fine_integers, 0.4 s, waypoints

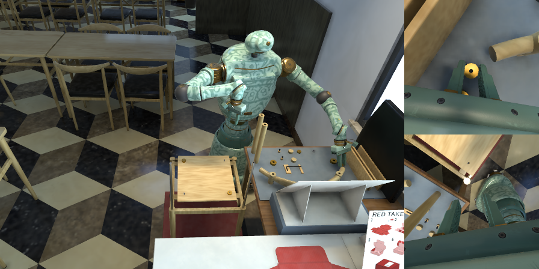R 384 -204 1009, 3 -2 -100, -79 -61 -1, 39. L 648 415 802, 50 9 -86, 18 -98 0, 23. Base. Camera 1566 -726 1976, -73 22 -65, 24 97 5
38415,-20429,100928,28132,-13796,615,3915,64850,41522,80159,-29742,-2623,-8081,2321,0,0,0

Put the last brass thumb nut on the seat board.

35908,-9852,97372,31100,-4160,1512,3914,64817,41549,82813,-29762,-2569,-8059,38,-5,17,1
